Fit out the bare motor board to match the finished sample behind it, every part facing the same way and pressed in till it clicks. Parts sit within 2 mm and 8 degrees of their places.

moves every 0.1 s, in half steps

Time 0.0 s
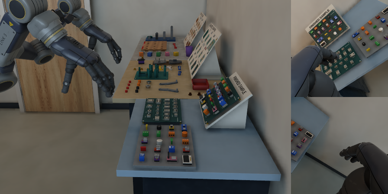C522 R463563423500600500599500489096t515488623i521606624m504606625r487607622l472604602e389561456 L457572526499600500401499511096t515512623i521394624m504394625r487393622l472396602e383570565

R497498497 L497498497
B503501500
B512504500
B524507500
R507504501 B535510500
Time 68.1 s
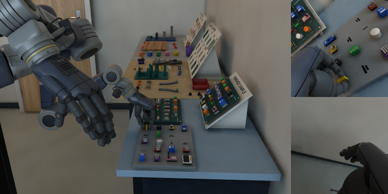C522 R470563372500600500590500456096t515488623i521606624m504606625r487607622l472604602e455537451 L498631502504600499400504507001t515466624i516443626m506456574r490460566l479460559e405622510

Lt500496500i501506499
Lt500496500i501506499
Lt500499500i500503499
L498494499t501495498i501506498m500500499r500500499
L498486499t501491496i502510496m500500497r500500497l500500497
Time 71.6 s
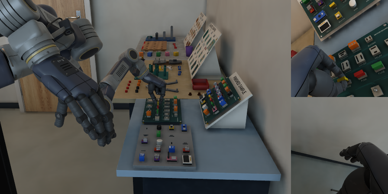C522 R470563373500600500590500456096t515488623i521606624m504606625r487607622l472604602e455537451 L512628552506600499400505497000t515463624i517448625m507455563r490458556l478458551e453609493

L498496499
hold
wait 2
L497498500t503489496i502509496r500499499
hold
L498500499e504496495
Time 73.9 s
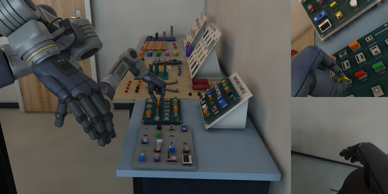C522 R470563373500600500590500456096t515488623i521606624m504606625r487607622l472604602e455537451 L512628553505600499400505496000t516462623i517447625m507455563r490457556l478458551e454608492

L497502500
L498506499
hold
hold
hold
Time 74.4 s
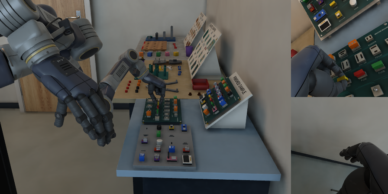C522 R470563372500600500590500456096t515488623i521606624m504606625r487607622l472604602e455537451 L512628553506600499400506496000t516462623i517447625m507455563r490457556l478458551e453608492

L497496500
L497492500
hold
L498496499
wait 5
L498500499
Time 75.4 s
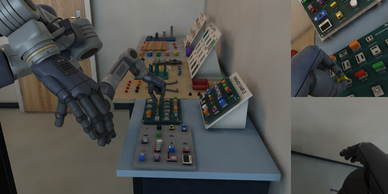C522 R470563373500600500590500456096t515488623i521606624m504606625r487607622l472604602e455537451 L512628553505600499400505496000t516462623i517447625m507455563r490457556l478458551e454608493

L498504499
L497506500
hold
hold
L498506499t502489496i501513495
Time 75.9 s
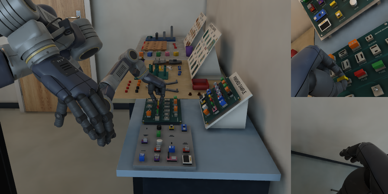C522 R470563372500600500590500456096t515488623i521606624m504606625r487607622l472604602e455537451 L512628553506600499400506496000t516462623i517447625m507455563r490457556l478458551e453608493

L498512499t503486495i502516494
hold
L496508499
Lt503486495i503516493
hold
Lt503482493i504519491
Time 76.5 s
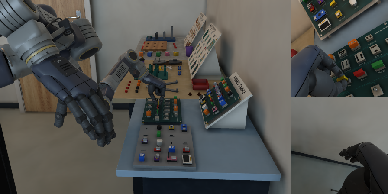C522 R470563372500600500590500456096t515488623i521606624m504606625r487607622l472604602e455537451 L512629553506600499400506496000t516462623i517448625m507455563r490457556l478458551e453609493

L497510500t505472487i506529484m500500501r500500501
L497514500t505471486i507530483
L496520499
L496524499t505471486i507530483r499500499
L497524500
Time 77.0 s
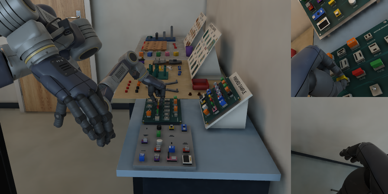C522 R470563372500600500590500456096t515488623i521606624m504606625r487607622l472604602e455537451 L512630553506600499400506496000t515461623i517448625m507455563r490457556l478458551e452609492

L497518500t504471486i507531482m500500499
hold
hold
L497508500t502485494i503517493
L497500500t501500500i500500501m500500501
L499498502t500502500i499499500
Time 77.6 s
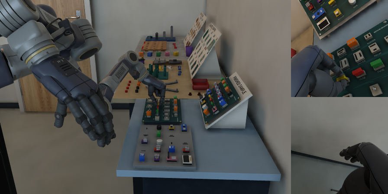C522 R470563372500600500590500456096t515488623i521606624m504606625r487607622l472604602e455537451 L512630553506600499400506496000t515461623i517447626m507455563r489457556l478458551e452609493

Lt500503500i499498499
Lt499503500i499497499
Lt500502500i499494500
L497494500i499495498
L498488499t500499500i499494499m500500502r500501502l500501501
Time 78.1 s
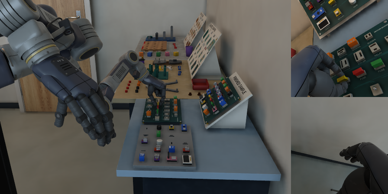C522 R470563373500600500590500456096t515488623i521606624m504606625r487607622l472604602e455537451 L512630553505600499400505496002t515466623i516443625m507455564r489457556l478458551e452609493

L498478499t500500501r500501504
L497470495t500505501i499493501m500502505l501502505e517488499
L498466475500502500500m500501504r500501506l501501504e509492486
L497464448500504500500m500502505e493500474
L495470422502504501500m500501504r500499503l500500502e472508461
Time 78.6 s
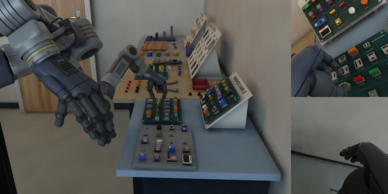C522 R470563373500600500590500456096t515488623i521606624m504606625r487607622l472604602e455537451 L511623549506600499400506497009t515470624i515436625m507456569r490459562l479460556e454608490

L494480404502504501500m500501504r500500502e455516454
L495488397500506500500r500500502l500500502e446518455
L495492397500506500500m499499502r500501502e441516461
L495496397500504500500l500500502e438516469
L495500397499504502500e437516476
